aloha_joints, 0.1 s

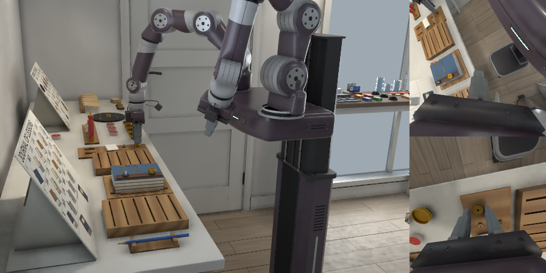R joints 36 41 36 84 1 19 -37, 375 -420 902, 0 0 -100, 1 100 0, 34. L joints 8 -12 44 134 65 35 -19, 242 96 1072, 3 -52 -85, -77 54 -35, 0. Torso joints 823. Base. Camera 645 1284 1426, -30 -91 -28, -95 30 3
[0.142, -0.218, 0.776, 2.346, 1.132, 0.616, -0.327, 0.00, 0.636, 0.708, 0.628, 1.465, 0.010, 0.337, -0.637, 0.36, 0.823, 0.000, 0.000, 0.000]

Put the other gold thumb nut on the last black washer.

[0.142, -0.219, 0.777, 2.346, 1.134, 0.616, -0.329, 0.00, 0.638, 0.715, 0.628, 1.460, 0.011, 0.335, -0.639, 0.36, 0.823, 0.000, 0.000, 0.000]
